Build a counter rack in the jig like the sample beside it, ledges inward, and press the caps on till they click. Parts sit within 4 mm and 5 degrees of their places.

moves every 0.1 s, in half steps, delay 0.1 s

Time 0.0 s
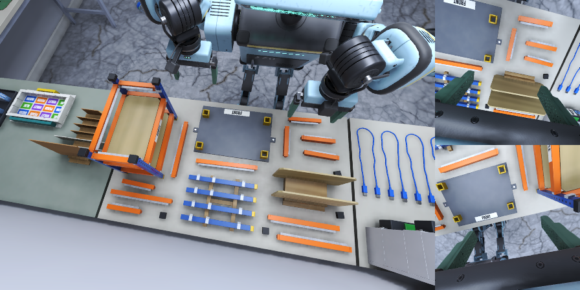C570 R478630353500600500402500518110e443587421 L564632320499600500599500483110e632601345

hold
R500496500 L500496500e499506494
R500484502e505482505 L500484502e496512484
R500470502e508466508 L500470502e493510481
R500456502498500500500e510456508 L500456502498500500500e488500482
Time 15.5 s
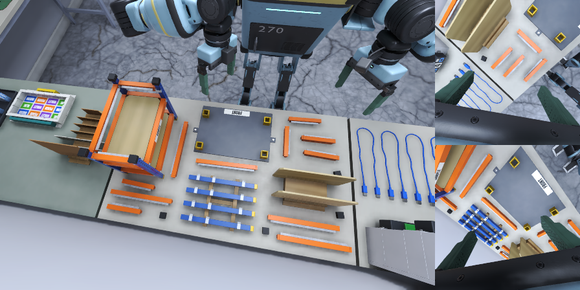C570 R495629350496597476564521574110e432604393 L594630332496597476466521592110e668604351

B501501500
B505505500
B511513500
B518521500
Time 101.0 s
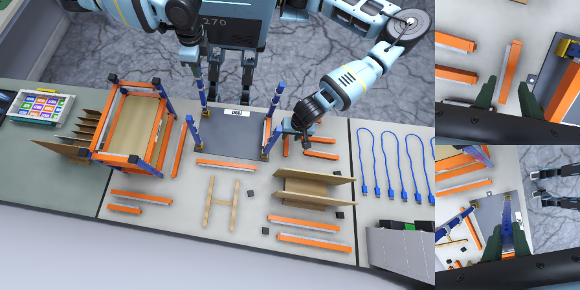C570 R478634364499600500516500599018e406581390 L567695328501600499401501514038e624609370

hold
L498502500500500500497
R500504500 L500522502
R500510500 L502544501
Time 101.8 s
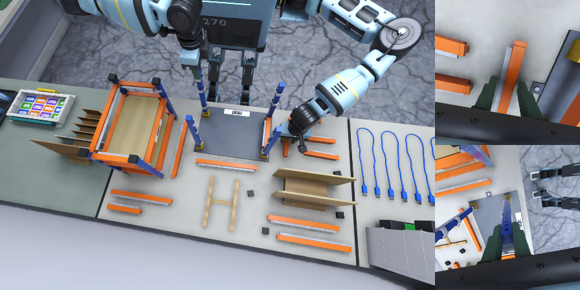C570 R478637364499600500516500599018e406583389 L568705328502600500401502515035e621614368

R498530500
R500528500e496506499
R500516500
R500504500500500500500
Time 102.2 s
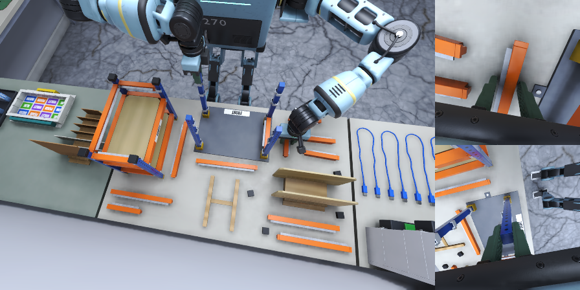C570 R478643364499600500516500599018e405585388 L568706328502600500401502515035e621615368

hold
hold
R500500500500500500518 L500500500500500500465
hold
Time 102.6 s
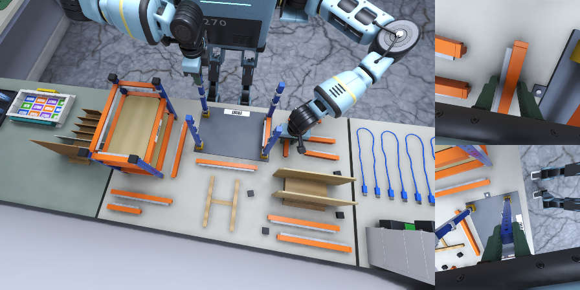C570 R478644364499600500516500599018e405585388 L568706328502600499401502515035e621615368

hold
hold
R500494500 L500494500
R498466500 L500468500e505480505
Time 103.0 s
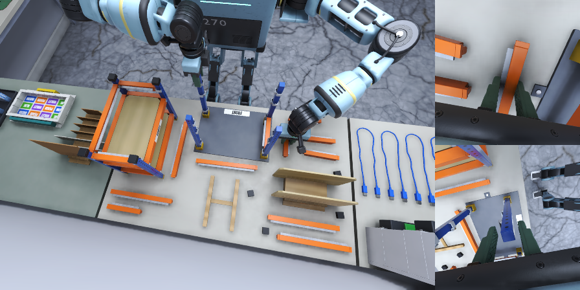C570 R478644364499600500516500599036e405585388 L568706328502600500401502515025e621615368

R488440501 L498434499e511468510
R446442505494500499500 L492402502500498502500e516460517
R401464510488500501500 L488384503500496502500e517454520
R375480512486500501500 L484374502500494502500e513452519
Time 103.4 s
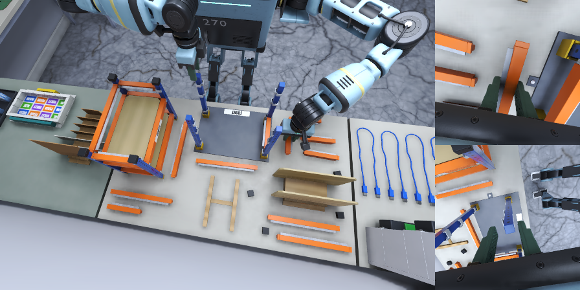C570 R473634364499600498516502599036e401582393 L567694328501600499401501515025e624609370

R369488513486500503500 L482374500500494502500e505452513
R369492512484502504500 L484376502500494502500e501456512
R373492511484502504500 L486374501500494502500e498458511
R393490510488500503500 L484372502500494502500e492452508
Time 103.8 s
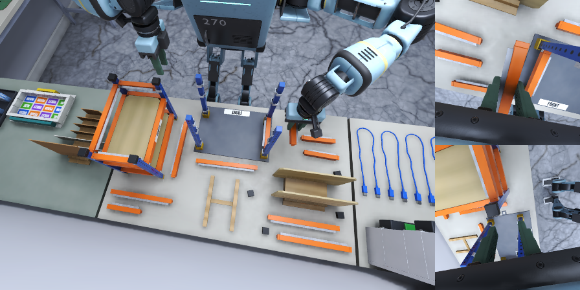C570 R446631367498599487516513598036e380586412 L564667328499600499401499510025e625599374

R417494508493500504500 L480376503500494502500e487452505
R455496503495500503500 L467380502500492502500e475450498
L451392504501492504500e463448491
R500500498 L422416509501494504500
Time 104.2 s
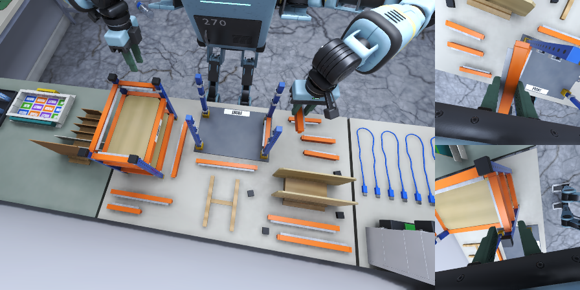C570 R428630369496598480516520597036e370592426 L559639329497600499400497505025e622589375

L396442513500494502500
L380474515500492502500
L374492514499492504500e413470466
L374504514501494504500e408476467
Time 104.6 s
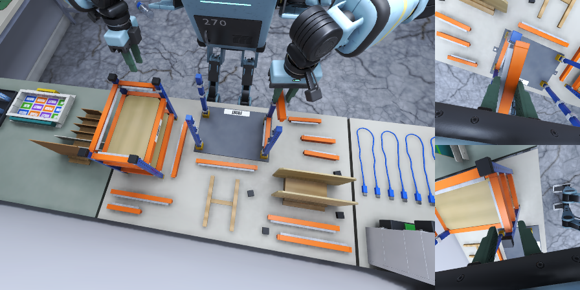C570 R428630369496598480516520597036e370591426 L538626331495600499400495500025e608579369

L374506514501494504500e402480470
L372510515499494504500
R500500500 L374512514499494504500
L374516516499494504500
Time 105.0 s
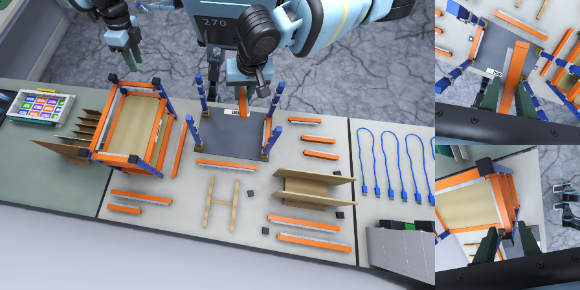C570 R428630369496598480516520597036e370591426 L511627335493600499400493495025e587575362

L380516515500494502500
L400514512500496502500
L426510508499496502500
L462504503499498502500
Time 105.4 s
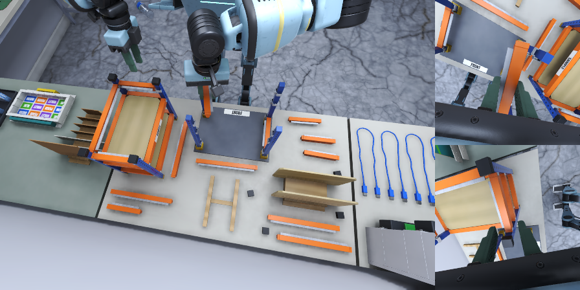C570 R428630369496598480516520597036e370591426 L485630338492600500401492491025e564576360

hold
L502500500
hold
hold
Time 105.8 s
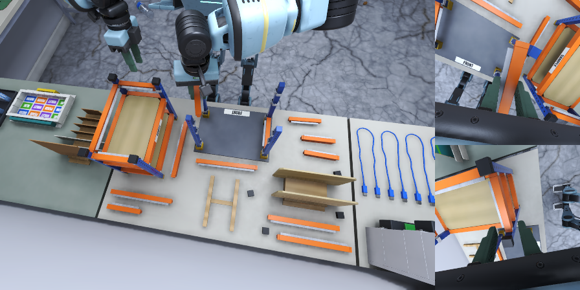C570 R428630369496598480516520597036e370591426 L480631339490600499401490490025e560576360

hold
L500500500
hold
L500504500
L500530500
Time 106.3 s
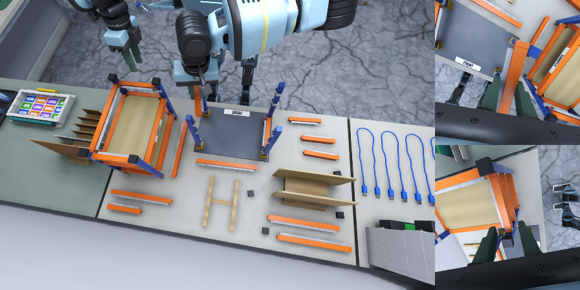C570 R428630369496598480516520597036e370591426 L480631339491600499401490490025e560576360

L500562500e502520489
L500594500e496532484
L498614500e495544481
L498626500e495554479
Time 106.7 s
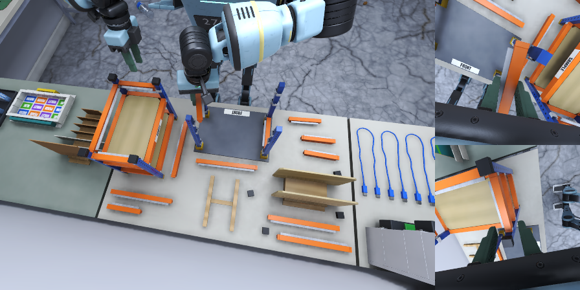C570 R428630369496598480516520597036e370591426 L480643339491600499401491490025e559580358

L498622500
L500624502
L500622500
L500600500
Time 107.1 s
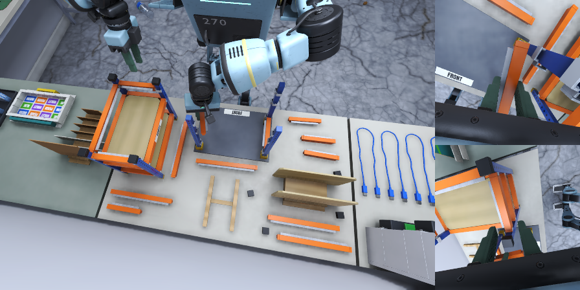C570 R428630369496598480516520597036e370591426 L480670339491600499401491490025e557593353

L500576500
L500542500
L500514500
hold
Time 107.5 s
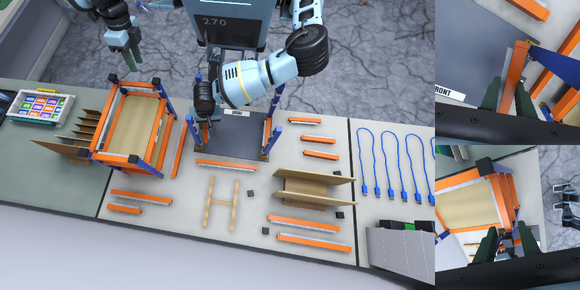C570 R428630369496598480516520597036e370591426 L480687339491600499401491490025e555603352

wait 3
L500498500
hold
L500498500
hold
hold
L501500512
L503502522500502500500
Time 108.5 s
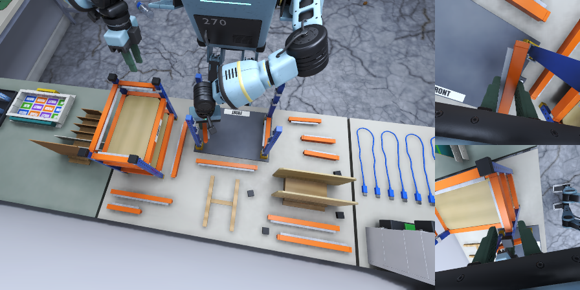C570 R428630369496598480516520597036e370591426 L480687339491600499401491490025e555602352

L499502521500508500500
L493502514502514500500
L490500509502518500500
L488500503500520500500
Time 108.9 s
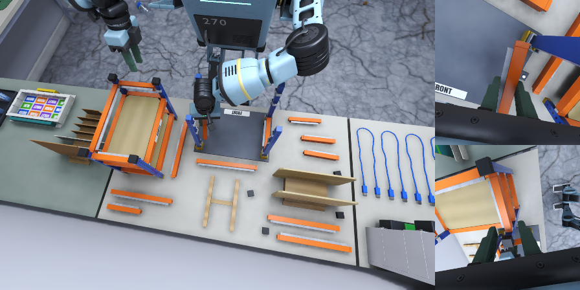C570 R428630369496598480516520597036e370591426 L480688343491600500401491496025e554602352

L486500503500520500500
L488500503500518500500
L492500500500514500500
L494500499500510500500
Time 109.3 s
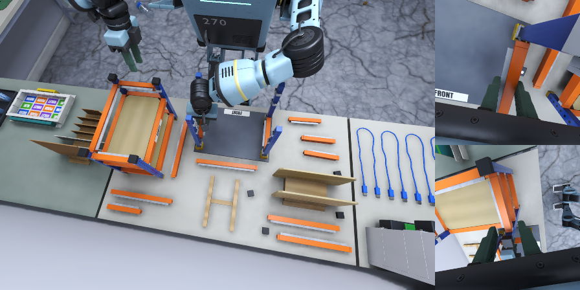C570 R428630369496598480516520597036e370591426 L477688343491600501401491510025e552604352

L496500499500506500500
L497502497
L500506498
L500512500
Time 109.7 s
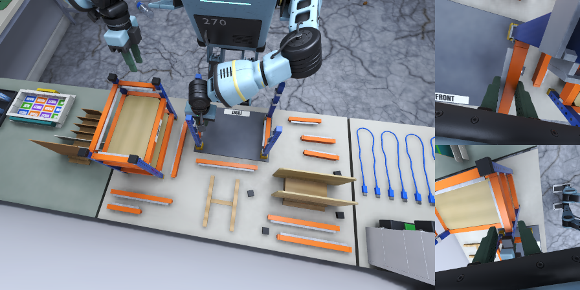C570 R428630369496598480516520597036e370591426 L476688343491600502402491515025e552605352

L500518500
L500520500
L500520500e494506499
L500516500e494504499
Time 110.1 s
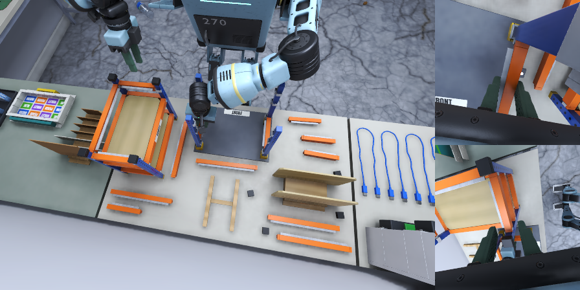C570 R428630369496598480516520597036e370591426 L476691343491600502402491515025e551607352

L500508500e498502500
hold
hold
hold
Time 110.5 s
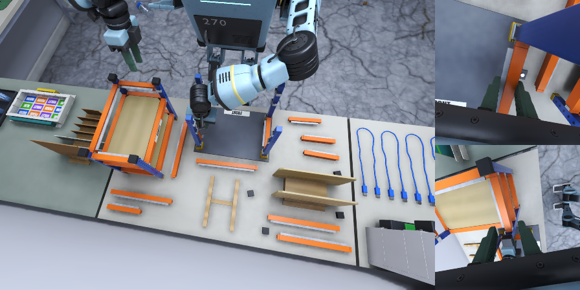C570 R428629369496598480516520597036e370591426 L476693343491600502402491515025e550607352

L500504500500500500514
hold
hold
hold
hold
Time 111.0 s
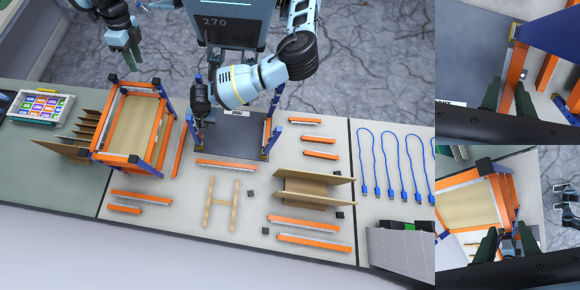C570 R428630369496598480516520597036e370591426 L476693343491600502402491515030e550607352

hold
L500494500
L506468501
L512438499
